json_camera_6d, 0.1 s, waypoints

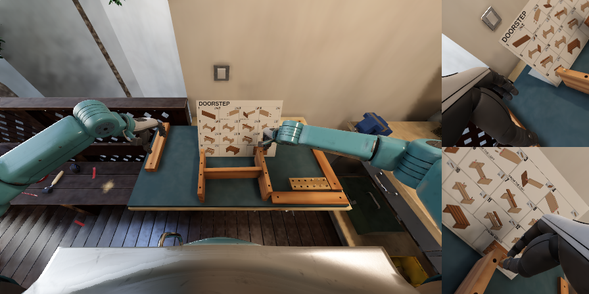R 204 -4 681, 0 62 79, -1 -79 62, 0, tips 15 36 125, 16 54 126, 7 45 64. L -246 -19 562, 0 62 78, -32 74 -59, 72, tips 15 -3 124, 21 -90 126, 4 -90 125. Base. Head 0 52. Camera 704, 0 -62 -78
{"right": {"position": [0.204, -0.004, 0.681], "rotation": [-1.000, 0.008, -0.003, -0.008, -0.787, 0.617], "gripper": 0.000, "thumb": [0.015, 0.036, 0.125], "index": [0.016, 0.054, 0.126], "middle": [0.007, 0.045, 0.064]}, "left": {"position": [-0.246, -0.019, 0.562], "rotation": [0.949, 0.246, -0.198, -0.316, 0.743, -0.589], "gripper": 0.072, "thumb": [0.015, -0.003, 0.124], "index": [0.021, -0.090, 0.126], "middle": [0.004, -0.090, 0.125]}, "base": [0.000, 0.000, 0.000], "head": [-0.002, 0.899]}

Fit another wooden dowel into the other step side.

{"right": {"position": [0.194, 0.000, 0.683], "rotation": [-1.000, 0.005, -0.007, -0.008, -0.784, 0.620], "gripper": 0.000, "thumb": [0.016, 0.045, 0.122], "index": [0.017, 0.045, 0.123], "middle": [0.007, 0.045, 0.063]}, "left": {"position": [-0.247, -0.019, 0.562], "rotation": [0.952, 0.237, -0.194, -0.306, 0.747, -0.590], "gripper": 0.071, "thumb": [0.015, -0.003, 0.125], "index": [0.021, -0.090, 0.126], "middle": [0.004, -0.090, 0.126]}, "base": [0.000, 0.000, 0.000], "head": [0.008, 0.881]}
